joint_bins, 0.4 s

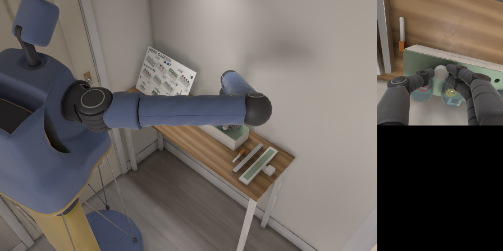R joints 100 67 -122 106 -61 -8 43, 691 -522 120, 14 -1 -99, 10 100 1, 24, tips 0 -24 176, 15 23 178, -15 23 178. Torso joints 822. Base. Camera -536 -935 1441, 61 32 -72, 47 -88 0

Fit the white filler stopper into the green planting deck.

129 127 126 127 129 129 128 15 128 120 131 128 134 130 128 134 130 125 128 128 128
